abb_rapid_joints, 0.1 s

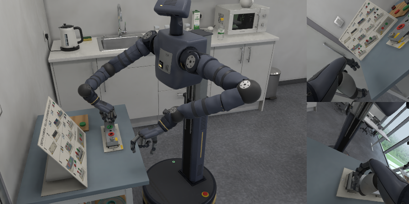R joints 54 24 -64 81 -86 99 84, 447 -82 64, 0 0 -100, -85 53 0, 19, tips 15 30 124, 24 64 125, 6 63 126, -10 40 66, -21 39 60. L joints 21 91 -56 133 1 -34 69, 439 329 122, 34 10 -94, -89 36 -29, 66, tips 15 -6 125, 24 -87 125, 7 -87 125, -10 -40 66, -21 -39 59. Torso joints 745. Base. Camera 873 1213 897, -43 -77 -48, -87 50 -2
T_ROB_R: MoveAbsJ [54.4,24.4,-64.1,81.3,-86.3,98.5,84.1], vmax, fine, tool0;
T_ROB_R: g_MoveTo 18.9;
T_ROB_R: Set_thumb [14.9,30.0,124.3];
T_ROB_R: Set_index [23.7,64.4,125.0];
T_ROB_R: Set_middle [6.3,63.5,125.6];
T_ROB_R: Set_ring [-10.0,40.3,65.9];
T_ROB_R: Set_little [-21.3,38.8,59.5];
T_ROB_L: MoveAbsJ [21.0,90.6,-55.7,132.7,1.3,-34.3,69.2], vmax, fine, tool0;
T_ROB_L: g_MoveTo 65.7;
T_ROB_L: Set_thumb [15.3,-6.1,124.5];
T_ROB_L: Set_index [24.1,-86.8,125.4];
T_ROB_L: Set_middle [6.9,-86.8,125.4];
T_ROB_L: Set_ring [-9.8,-40.1,65.6];
T_ROB_L: Set_little [-21.2,-38.7,59.4];
Set_torso [744.5];
Set_base [0.0,0.0,0.0];

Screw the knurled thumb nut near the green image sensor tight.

T_ROB_R: MoveAbsJ [53.0,26.1,-62.7,83.4,-86.5,95.3,89.4], vmax, fine, tool0;
T_ROB_R: g_MoveTo 17.7;
T_ROB_R: Set_thumb [14.9,31.4,123.8];
T_ROB_R: Set_index [23.6,61.7,124.9];
T_ROB_R: Set_middle [6.3,62.8,125.0];
T_ROB_R: Set_ring [-10.0,40.3,65.8];
T_ROB_R: Set_little [-21.0,38.9,59.1];
T_ROB_L: MoveAbsJ [21.1,90.6,-55.7,132.8,1.3,-34.3,69.1], vmax, fine, tool0;
T_ROB_L: g_MoveTo 65.8;
T_ROB_L: Set_thumb [15.4,-6.4,124.5];
T_ROB_L: Set_index [24.0,-86.2,125.3];
T_ROB_L: Set_middle [6.8,-87.0,125.4];
T_ROB_L: Set_ring [-9.8,-40.2,65.8];
T_ROB_L: Set_little [-20.9,-38.7,59.5];
